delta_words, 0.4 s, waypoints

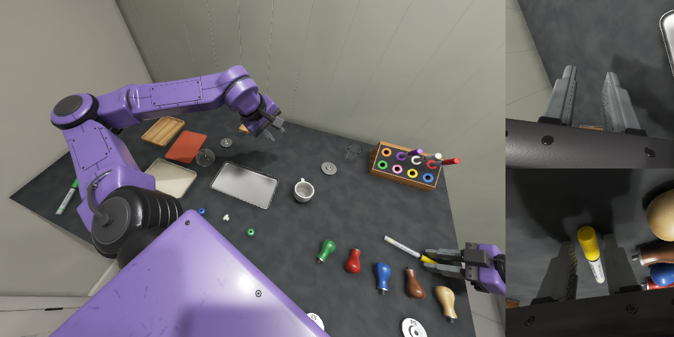R 494 565 87, -42 87 28, -56 0 -83, 31. L 69 410 424, 50 84 23, -72 55 -44, 30. Base. Head 40 55. Camera 1406, 0 82 57, 100 0 0

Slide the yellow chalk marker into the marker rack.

R right 0 tipaway 0 close 31 L right 0 tipaway 0 B500500500
